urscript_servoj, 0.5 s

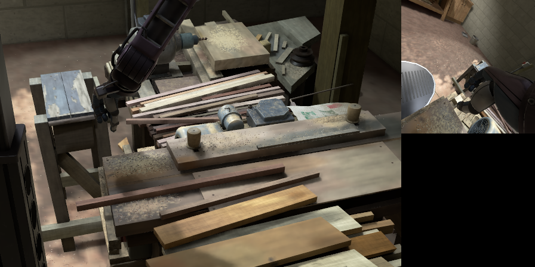R joints -12 93 -94 128 -84 -45 124, 76 -277 842, -1 3 -100, 84 54 1, 32, tips 13 17 105, 18 61 106, 3 62 105, -10 62 103, -23 63 92. Torso joints 743. Camera -1029 -339 1506, 84 -11 -53, -12 -99 2
servoj([-0.2014, 1.6165, -1.6447, 2.2345, -1.4615, -0.7768, 2.1566])
rq_move(153)
set_thumb([0.013, 0.017, 0.105])
set_index([0.018, 0.061, 0.106])
set_middle([0.003, 0.062, 0.105])
set_ring([-0.010, 0.062, 0.103])
set_little([-0.023, 0.063, 0.092])
set_torso([0.743])

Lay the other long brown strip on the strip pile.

servoj([-0.4130, 1.4223, -1.8232, 1.9865, -1.7132, -1.0891, 2.2069])
rq_move(154)
set_middle([0.004, 0.062, 0.105])
set_ring([-0.010, 0.063, 0.103])
